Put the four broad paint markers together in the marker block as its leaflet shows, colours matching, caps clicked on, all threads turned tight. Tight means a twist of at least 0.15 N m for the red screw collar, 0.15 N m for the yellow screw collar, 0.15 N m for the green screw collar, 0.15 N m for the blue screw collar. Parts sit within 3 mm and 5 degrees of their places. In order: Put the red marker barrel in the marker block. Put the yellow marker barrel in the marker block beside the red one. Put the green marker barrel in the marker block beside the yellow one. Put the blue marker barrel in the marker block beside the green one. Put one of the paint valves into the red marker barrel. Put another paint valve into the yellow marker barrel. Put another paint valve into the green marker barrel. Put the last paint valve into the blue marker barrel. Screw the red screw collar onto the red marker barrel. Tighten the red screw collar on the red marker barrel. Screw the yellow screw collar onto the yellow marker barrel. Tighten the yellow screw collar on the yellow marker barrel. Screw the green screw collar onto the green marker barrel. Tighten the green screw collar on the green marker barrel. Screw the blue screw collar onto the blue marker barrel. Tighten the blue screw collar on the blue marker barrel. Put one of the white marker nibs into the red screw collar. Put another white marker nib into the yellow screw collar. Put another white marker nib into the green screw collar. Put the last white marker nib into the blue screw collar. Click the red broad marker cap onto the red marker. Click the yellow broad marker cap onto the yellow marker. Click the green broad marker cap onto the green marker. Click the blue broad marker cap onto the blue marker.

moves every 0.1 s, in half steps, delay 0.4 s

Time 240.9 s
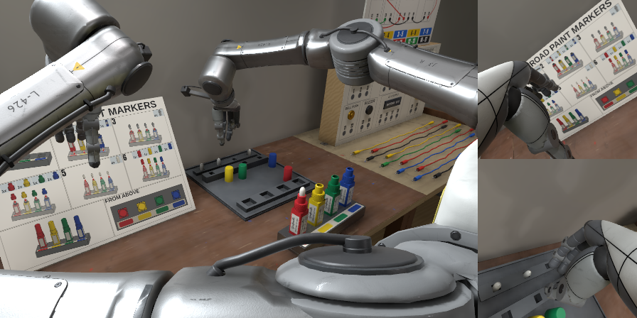C525 R490604498501600499519501598023t515531634i525570635m507570636r489543571e561530433 L438561388500600500562500421104t509510633i525388635m507387635r489387631e426549292

R503508497501498502500
hold
hold
hold
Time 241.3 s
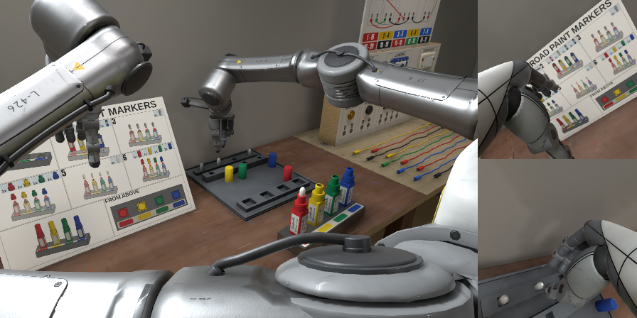C525 R488611501500600500514500599023t515531634i525570635m507570636r489543571e558538431 L438561388500600500562500421104t509510633i525388635m507387635r489387631e426548292

hold
R505498496
hold
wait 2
R505514494t500503500i500498500m500497500
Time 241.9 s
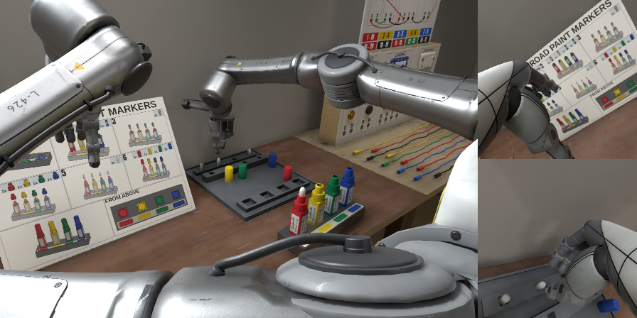C525 R488611501500600499514501599023t515531634i525570635m507570636r489543571e558538431 L438561388500600500562500421104t509510633i525388635m507387635r489387631e426549292

R504530492503500501500i500499500m500498499
R503540495t501507498i500498499m500496498r500500498
R503538497t500502500i500499500m500497500r501500500
R503532497t500503501i500497501m500496501
R503518497500500500500i500498501r500500501
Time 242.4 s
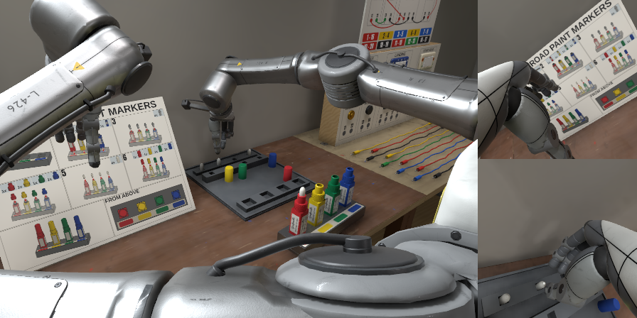C525 R488613500500600500514500599021t516532634i525569635m507569636r489543571e558539431 L438561388500600500562500421104t509510633i525388635m507387635r489387631e426549292

R505508496t500503500i500496500m500495500
R505502496t501506500i500494500m500495500
Rt501506500m500495500
R503498497i500495500m500495500
